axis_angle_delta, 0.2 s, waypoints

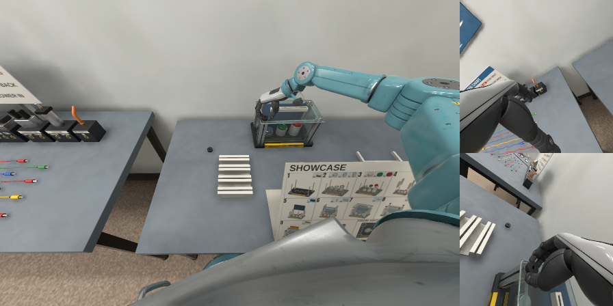R 577 -353 964, -1 -1 -100, 73 68 -1, 20, tips 15 30 124, 24 65 125, 7 65 125. L 423 377 1213, 0 0 -100, -100 0 0, 96, tips 15 12 123, 21 -106 124, 4 -106 125. Base. Head -20 52. Camera 126 -25 1391, 58 -21 -79, -34 -94 0

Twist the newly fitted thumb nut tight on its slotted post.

right position: 0.0 0.0 0.0; rotation: 0.02 -0.01 -1.00 19.0; gripper: 0.6; thumb: 0.2 1.4 -0.4; index: -0.2 -0.9 -0.2; middle: -0.1 -0.8 -0.3
left position: 0.0 0.0 0.0; rotation: 0.86 -0.44 0.24 0.2
base: 0.0 0.0 0.0
